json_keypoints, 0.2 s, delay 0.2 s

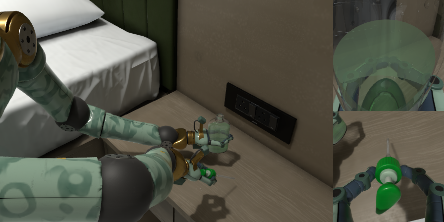R 490 181 99, 61 47 -64, 56 -83 -8, 19, tips 0 -15 96, 0 15 96. L 551 337 79, 99 13 -1, 13 -99 -3, 0, tips 0 5 94, 0 -2 93. Camera 442 -363 685, -7 80 -60, 100 8 -1
{"right": {"points": [417.2, 124.1, 175.0, 479.6, 196.9, 100.3, 501.3, 164.7, 97.3], "thumb": [0.0, -15.1, 95.8], "index": [0.0, 14.7, 96.2]}, "left": {"points": [431.9, 321.1, 80.8, 552.2, 326.9, 78.7, 549.6, 346.7, 79.3], "thumb": [0.0, 4.8, 93.6], "index": [0.0, -2.5, 93.3]}}

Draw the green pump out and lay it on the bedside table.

{"right": {"points": [422.1, 122.6, 99.5, 491.8, 190.7, 28.5, 506.3, 171.6, 28.4], "thumb": [0.0, -2.1, 90.8], "index": [0.0, -4.3, 88.2]}, "left": {"points": [441.1, 333.5, 60.0, 561.2, 340.1, 55.2, 558.5, 359.9, 55.2], "thumb": [0.0, -19.1, 73.6], "index": [0.0, 24.7, 71.1]}}
